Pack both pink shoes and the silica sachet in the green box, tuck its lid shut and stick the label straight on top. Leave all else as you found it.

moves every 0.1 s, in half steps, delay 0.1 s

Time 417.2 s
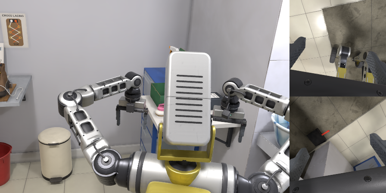C522 R584643495500600500402500518110e640599450 L492653533500600500598500482110e436609488

hold
R500496500 L500496500
R500484500e500484500 L500484500e500484500
R500468500e500468500 L500468500e500468500
R500456500e500458500 L500456500e500458500
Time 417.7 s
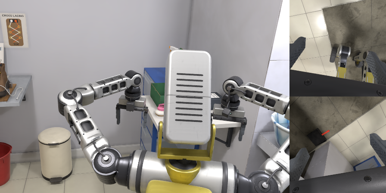C522 R584639495500600500402500518110e640596450 L492649533500600500598500482110e436605488

R500448500e498456500 L500448500e502454500
R500452500e498456500 L500452500e502456500
R500458500e500458500 L500458500e500460500
R500462500e500460500 L500462500e500460500
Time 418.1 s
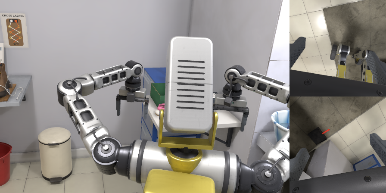C522 R584628495500600500402500518110e640586450 L492639533500600500598500482110e437596488

R500460500e500460500 L500460500e500460500
R500460500e500460500 L500460500e500460500
R500462500e500460500 L500462500e500460500
R500464500e500462500 L500464500e500460500
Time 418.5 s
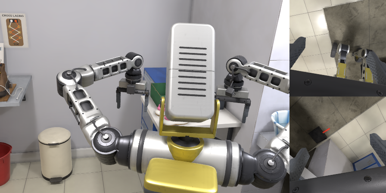C522 R584620495500600500402500518110e640578450 L492630533500600500598500482110e437587488

R500470500e502464500 L500470500e498464500
R500482500e502474500 L500482500e498476500
hold
L500500500
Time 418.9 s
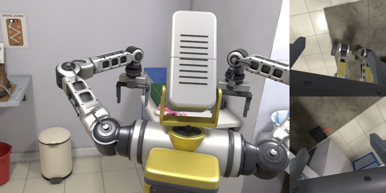C522 R584616495500600500402500518110e640572450 L492626533500600500598500482110e436582488

hold
hold
hold
L502500502502502500500
L504500506504504498500
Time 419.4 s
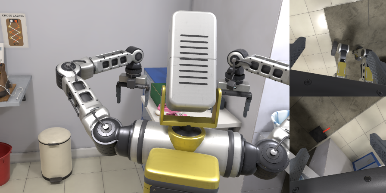C522 R584616495500600500402500518110e640572450 L492626533500600501598500481110e436582488

L509502512508508496500
L513502517512512493500
L517502521516516491500
L519500527519522489500
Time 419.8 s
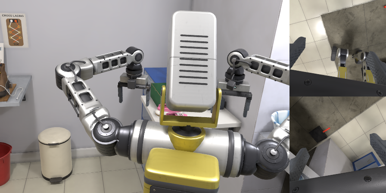C522 R584615495500600500402500518110e640572450 L494626537505599509596497472110e435583488

L526498531525526489500e492500494
L530494537529530488500e492500494
L536488538535534488500e490506495
L540484540539538488500e486510493
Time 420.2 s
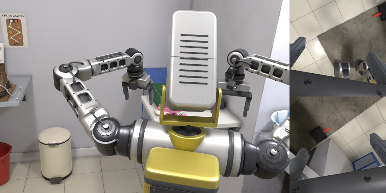C522 R584616495500600500402500518110e640572450 L501625544518594528587498451110e434584487

L544474538545542488500e486510493
L548466538550546489500e484510491
L552456533556550491500e484512491
L555446527562552493500e484512491
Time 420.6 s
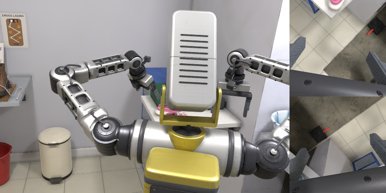C522 R584615495500600500402500518110e640572450 L511618552538577550565516426110e431586485

L557434517568552495500e484514491
L559424509574554498500e486512491
L560414497582554502500e488508491
R500500500 L561406483590552503500e488506491
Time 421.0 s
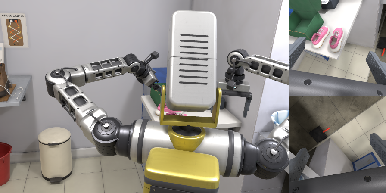C522 R584616495500600500402500519110e640572450 L524602555563544564534559427110e428588484

L560400467596552505500
L558400451603550511500
L557406435611548514500
L556416417619548516500
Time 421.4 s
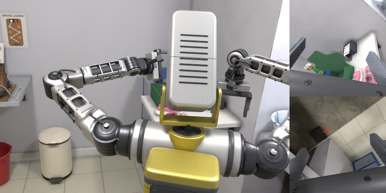C522 R584616495500600500402500518110e640572450 L537580544585503553507598484110e427589483

L553434401625546518500
L547456392627544520500
L538482390627542520500
L529508392625542518500
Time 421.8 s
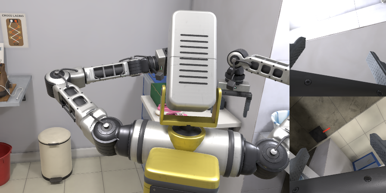C522 R584616495500600500402500518110e640572450 L548570522598484512503571571110e429588484

L519530403621540518500
L510550417615540518500e516488509
L502564430611542516500
L491576444605542517500
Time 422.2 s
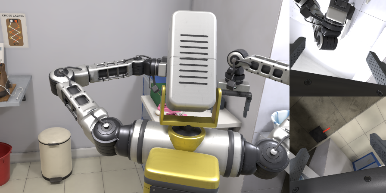C522 R585616495500600500402500518110e640572450 L550580503597504474526492596110e432587487

L482582461599542517500
L475586477593544517500
L470584494585544520500
L466580506579542520500
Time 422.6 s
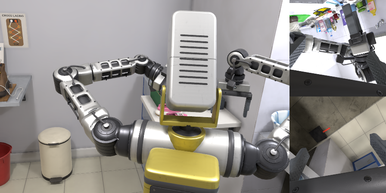C522 R584616495500600500402500518110e640572450 L545599497582541460557440556110e435586489

L461574514571540520500
L457568522563540523500
L457558528555538523500
L458550532547534524500
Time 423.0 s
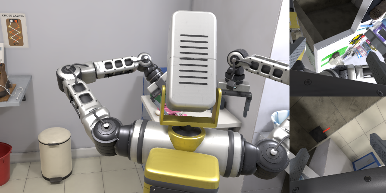C522 R584616495500600500402500518110e640572450 L536613502562571466576436504110e437585490

L460542532541530522500
L461532530535526520500e508500506
L465524528529522519500e506502506
L471520525523520517500e506500506
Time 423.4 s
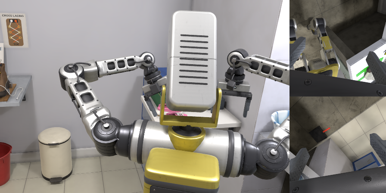C522 R584616495500600500402500518110e640572450 L527621508543587477583452471110e439584491

L477514521517516513500e506498504
L483510515512510509500e504498502
L488506509508506508500e502498500
L494502504
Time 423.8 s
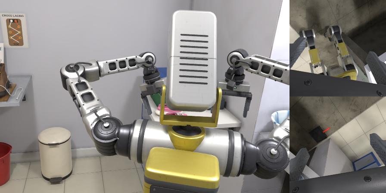C522 R584616495500600500402500518110e640572450 L523623512534592483583462459110e440584491

hold
L500500500500500500500
L500500500
hold
R506506494500502502496
R519522483502508504500
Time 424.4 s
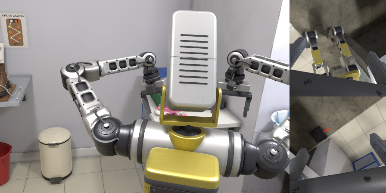C522 R585616495500600500402500519110e641573450 L523623512534593483583462459110e440584491

R535538470502514508493
R548550460505520512500
R554558453505522512493
R555562449505524512500
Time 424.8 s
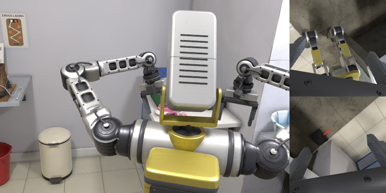C522 R593625488493600503405493530093e652582438 L523623512534593483583462459110e440584491

R556560451505524512494
R556558453505522512500
R550554457503520512497
R538542466502516508500
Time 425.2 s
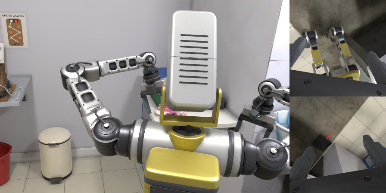C522 R605638478485598509413483546084e661598417 L523623512534593483583462459110e440584491

R525528477502510504500
hold
hold
hold
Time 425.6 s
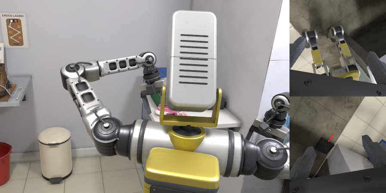C522 R609643473482598511416479551084e662602411 L523623512534593483583462459110e440584491

R500500500
hold
B503500505
B508500515
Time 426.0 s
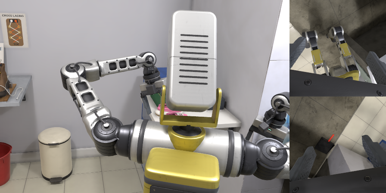C522 R609643474483598511416479550084e662602412 L523623512534593483583462459110e440584491

R500500502 B514500526
L498502502 B520501537
B525501547
R498500502 B530501555
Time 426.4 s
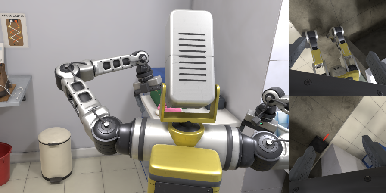C522 R603643490481598509411479541084e662602434 L513623519535593487587462468110e432584489

B534502562
B537503569
R498500502 L498500500 B539503574
B541503576
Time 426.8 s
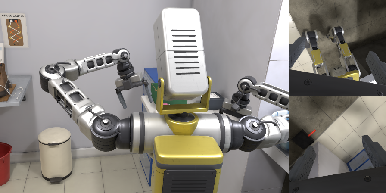C522 R586643520480598505405480522084e655602477 L492624529537593495592462487110e419584483

B542503577
L498500500 B541503577
B540503575
B538502571
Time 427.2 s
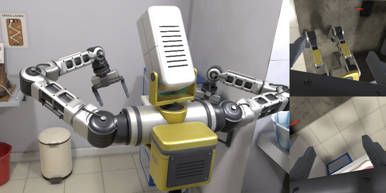C522 R560643548480598500402480499084e638602522 L466623535537593503592462509110e407584473

B535502566
L502500500 B531502559
B527502551
B522501542
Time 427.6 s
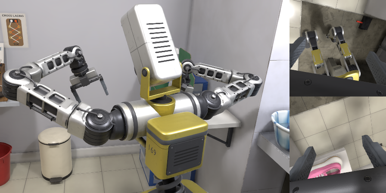C522 R536643565480598496404480481084e617602554 L446624535536593510589462525110e398584464

B517500531
R502500498 L502500500 B511500520
B505500509
R504500500 L502500500 B503500502
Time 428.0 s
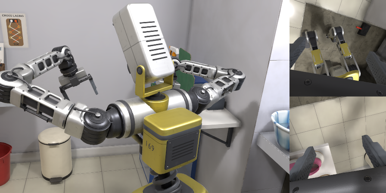C522 R526643570480598495405480475084e607602565 L439624534536593513587462531110e396584460

L502498500 B508500500
R500500500 B516500500
B524500500
B531500500
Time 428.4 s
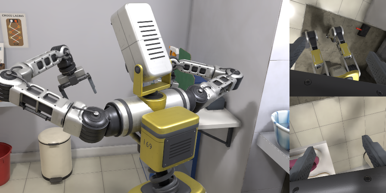C522 R523643575480598495405480475084e604602569 L435623539535593513587462531110e392584465

B538500500
B544500500
B549500500
B554500500
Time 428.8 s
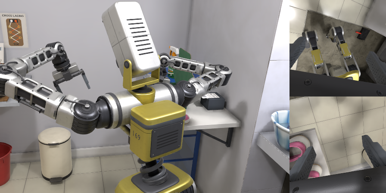C522 R512643590480598495405479475084e593602585 L424623554535593513587462531110e382584480

B558500500
B562500500
B565500500
B568500500
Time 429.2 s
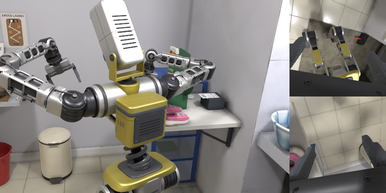C522 R496643612480598495405480475084e578602607 L409623576535593513587462531110e366584502

B570500500
B571500500
B571500501
B571500501
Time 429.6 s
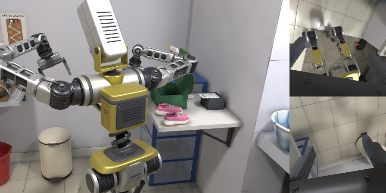C522 R478643637480598495405480475084e560602632 L391623602535593513587462531110e348584528

B570500500
B568500500
B565500500
B562500500
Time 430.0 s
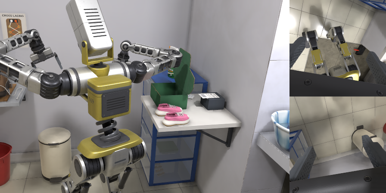C522 R461643662480598495405480474084e542602657 L373623626535593513587462532110e330584552

B558500500
B553500500
B548500500
B542500500
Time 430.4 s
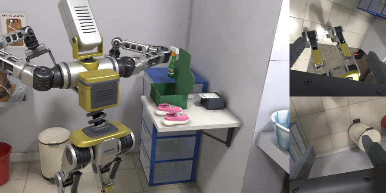C522 R447643681480598495405480474084e528602676 L359623646535593513587462532110e317584571

B536500500
B529500500
B522500500
B515500500
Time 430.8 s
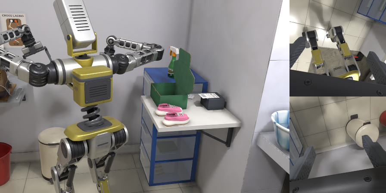C522 R439643692480598495405480474084e520602687 L351624657535593513587462532110e309584582

B508500500
B503500498
B501500494
B503500488
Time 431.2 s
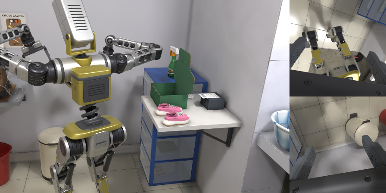C522 R439643694480598495405480475084e520602688 L351623659536593512587462531110e307584585

B505500482
B507500475
B509500468
R502500500 L502500502 B510500462
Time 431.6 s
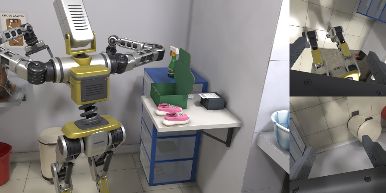C522 R444643695480598497404480482084e525602683 L354623667536593510589462524110e306584596

B511499457
B513499452
B514499447
B515499442
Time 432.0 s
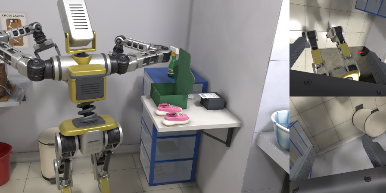C522 R456643697480598500402480496084e535603673 L363623682537593504592462511110e305584619

B516499437
R502500500 B517499433
B518499429
B520499426
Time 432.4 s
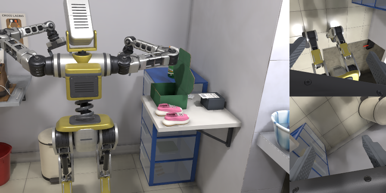C522 R473643695480598504403480516084e545603656 L379623700537593497592462492110e309584650

R500500500500502500500 B520499423
B520499421
L502500500 B521498419
B522498417
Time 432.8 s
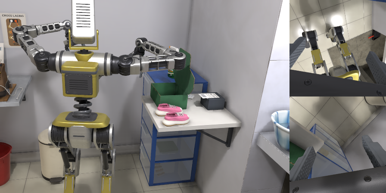C522 R492643690481598509411479540084e552603635 L401623717536593488588462470110e322584685

B522498416
B522498416
B521498416
B521499417
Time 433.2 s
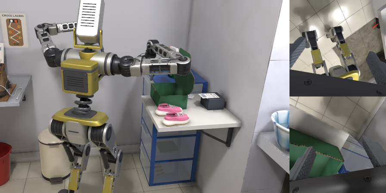C522 R510643679484598513424479561084e554603610 L430624728531593479577462449110e345584718

B521499418
B521499419
B521498421
B520498424
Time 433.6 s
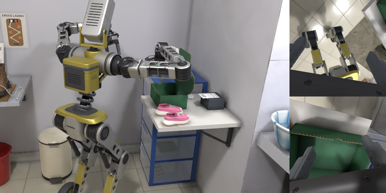C522 R524643665488598517441479578084e550603587 L459624732525593472562462431110e374584744

B519499427
B518499430
R500500500 B517499434
B516499439
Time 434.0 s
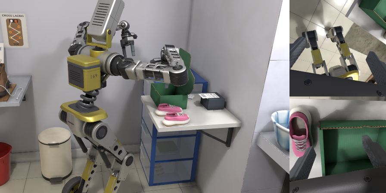C522 R534643649492598519459479589084e542603568 L484624730518593467546462420110e403584759

B514499443
L498500500 B513499448
B512500453
B511500459
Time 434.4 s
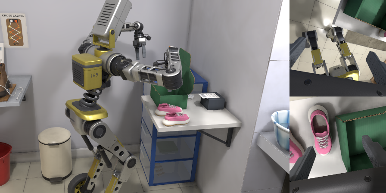C522 R538643637495598520474479594084e534603555 L502624724513593465533462413110e427584766

B509500465
B508500471
R500500502 B506500477
R500500502500498500500 L498500502 B504500483
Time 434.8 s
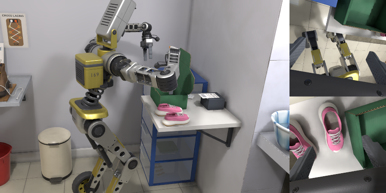C522 R540643630497598520483479596084e528603549 L512624720510593464524462411110e441584769

R500500502 B503500490
B501500496
L500500502
hold
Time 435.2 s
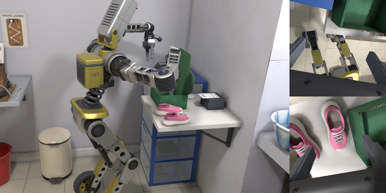C522 R540643629497598520484479597084e527602548 L513624719509593464523462410110e444584769

hold
hold
R502524502500500500497
R506550504500502500492
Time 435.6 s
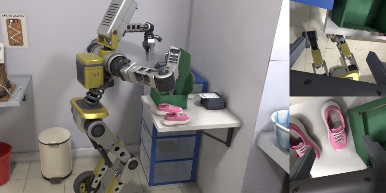C522 R540645629497598520484479597083e527603548 L513623719509593464523462410110e444584769

R508570506
R510578505500502500497
R508568506500502500500
R506550504
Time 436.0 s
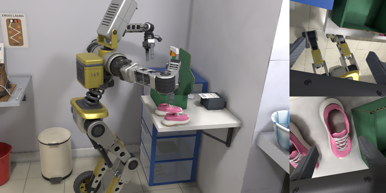C522 R542660630497598520486480597073e528605549 L513623719509593464523462410110e444584769

R504528502
hold
hold
hold
R496522504
